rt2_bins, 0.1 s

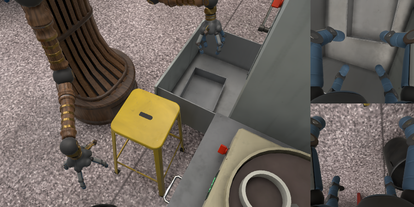R 446 -591 373, 2 0 -100, 56 -83 1, 195, tips 0 -110 179, 109 0 179, 0 109 179, -109 0 179. L 723 351 609, 30 -21 -93, -58 -82 0, 110, tips 0 65 179, 64 0 179, 0 -64 179, -65 0 178. Camera 1010 -734 1670, -29 45 -84, 85 53 -2

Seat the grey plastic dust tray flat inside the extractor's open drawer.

0 128 128 128 128 128 128 0 128 128 128 128 128 128 128 128 128 128 128 128 126 128 135 130 127 129 112 128 128 128 128 128 128 128 128 128 128 128 128
